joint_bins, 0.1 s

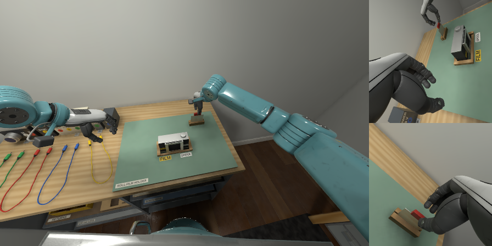R joints 73 16 -69 73 41 -68 43, 626 -55 121, 0 0 -100, 98 22 0, 22, tips 15 28 125, 21 65 125, 4 65 125. L joints 76 87 -72 131 82 -53 10, 398 294 195, 0 0 -100, -81 59 0, 34, tips 15 -22 124, 21 -71 126, 4 -71 125. Torso joints 341. Base. Head 2 48. Camera 136 2 556, 67 2 -74, 3 -100 0

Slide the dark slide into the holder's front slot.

126 128 128 127 127 130 128 59 128 128 128 128 128 128 128 128 128 128 128 128 128 128 128 128 90 128 128 128 128 128 128 128 128 128 128 128 128 128 128 128
